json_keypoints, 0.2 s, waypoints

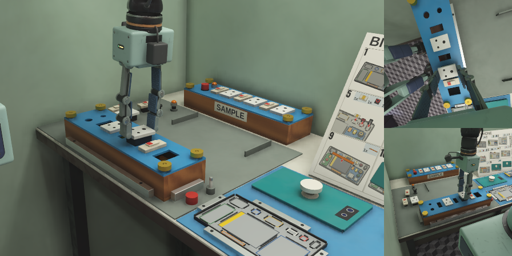R 374 -3 896, -5 5 -100, 100 0 -5, 51. Base. Camera -69 -619 1200, 64 67 -38, 73 -68 2
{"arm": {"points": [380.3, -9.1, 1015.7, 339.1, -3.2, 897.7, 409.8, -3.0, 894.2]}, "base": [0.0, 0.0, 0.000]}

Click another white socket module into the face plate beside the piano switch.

{"arm": {"points": [375.7, -4.2, 1013.6, 341.7, -1.9, 894.1, 405.6, -1.8, 893.1]}, "base": [0.0, 0.1, 0.000]}
